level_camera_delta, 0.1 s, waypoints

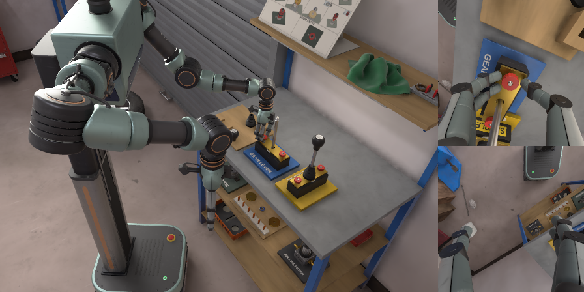R -5 771 622, 0 100 0, 3 0 100, 126, tips 0 -75 146, 12 74 147, -12 74 147. L 217 1055 1218, 6 100 -7, 62 2 79, 31, tips 0 24 145, 12 -23 147, -12 -24 147. Base. Camera 1152, 1 68 74, 100 -2 0

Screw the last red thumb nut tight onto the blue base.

R501501498i500500500m500500500 L501503499505452506501t500499500i500500500m500501500 B500500500
